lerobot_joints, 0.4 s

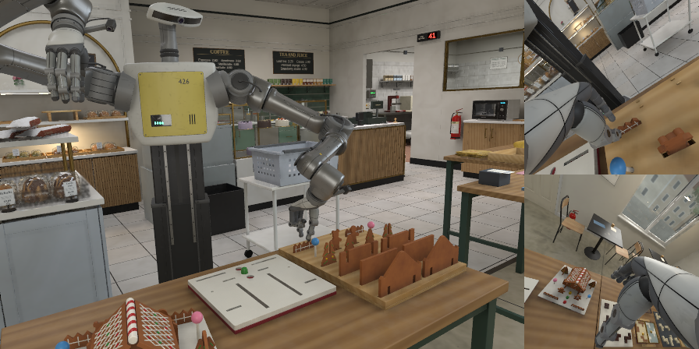R joints 87 70 -56 106 -103 86 -124, 602 -199 1323, 0 0 -100, 100 0 0, 104, tips 9 -10 133, 25 112 135, 7 113 135, -11 113 131. L joints 22 62 -43 108 96 -98 -116, 382 376 873, -5 -3 -100, 92 38 -6, 8, tips 16 -33 134, 16 -68 136, 7 -47 80, -11 -44 71. Torso joints 861. Base. Camera 1492 -14 1298, -96 22 -19, 23 97 -4
{"right_j1.pos": 87.1, "right_j2.pos": 69.8, "right_j3.pos": -56.0, "right_j4.pos": 106.1, "right_j5.pos": -103.4, "right_j6.pos": 86.0, "right_j7.pos": -124.3, "right_grip.pos": 100, "right_thumb_x.pos": 8.8, "right_thumb_y.pos": -10.0, "right_thumb_z.pos": 133.1, "right_index_x.pos": 24.9, "right_index_y.pos": 112.2, "right_index_z.pos": 134.9, "right_middle_x.pos": 6.5, "right_middle_y.pos": 112.7, "right_middle_z.pos": 135.3, "right_ring_x.pos": -11.4, "right_ring_y.pos": 113.1, "right_ring_z.pos": 131.3, "left_j1.pos": 21.8, "left_j2.pos": 62.2, "left_j3.pos": -43.1, "left_j4.pos": 108.2, "left_j5.pos": 95.9, "left_j6.pos": -98.4, "left_j7.pos": -116.3, "left_grip.pos": 8, "left_thumb_x.pos": 15.6, "left_thumb_y.pos": -33.1, "left_thumb_z.pos": 134.5, "left_index_x.pos": 16.4, "left_index_y.pos": -67.6, "left_index_z.pos": 135.7, "left_middle_x.pos": 6.8, "left_middle_y.pos": -47.1, "left_middle_z.pos": 80.1, "left_ring_x.pos": -10.7, "left_ring_y.pos": -43.6, "left_ring_z.pos": 71.2, "t1.pos": 861.3, "forward.pos": 0.0, "left.pos": 0.0, "turn_left.pos": 0.0}

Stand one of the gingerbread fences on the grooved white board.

{"right_j1.pos": 87.0, "right_j2.pos": 69.8, "right_j3.pos": -56.0, "right_j4.pos": 106.1, "right_j5.pos": -103.4, "right_j6.pos": 86.0, "right_j7.pos": -124.3, "right_grip.pos": 100, "right_thumb_x.pos": 8.8, "right_thumb_y.pos": -9.9, "right_thumb_z.pos": 133.1, "right_index_x.pos": 24.9, "right_index_y.pos": 112.2, "right_index_z.pos": 134.9, "right_middle_x.pos": 6.5, "right_middle_y.pos": 112.7, "right_middle_z.pos": 135.4, "right_ring_x.pos": -11.4, "right_ring_y.pos": 113.0, "right_ring_z.pos": 131.4, "left_j1.pos": 21.7, "left_j2.pos": 62.1, "left_j3.pos": -43.2, "left_j4.pos": 108.3, "left_j5.pos": 95.6, "left_j6.pos": -98.2, "left_j7.pos": -116.1, "left_grip.pos": 8, "left_thumb_x.pos": 15.6, "left_thumb_y.pos": -33.4, "left_thumb_z.pos": 134.0, "left_index_x.pos": 16.6, "left_index_y.pos": -67.8, "left_index_z.pos": 135.5, "left_middle_x.pos": 6.7, "left_middle_y.pos": -46.9, "left_middle_z.pos": 80.3, "left_ring_x.pos": -10.5, "left_ring_y.pos": -43.5, "left_ring_z.pos": 71.4, "t1.pos": 861.3, "forward.pos": 0.1, "left.pos": -0.1, "turn_left.pos": 0.0}
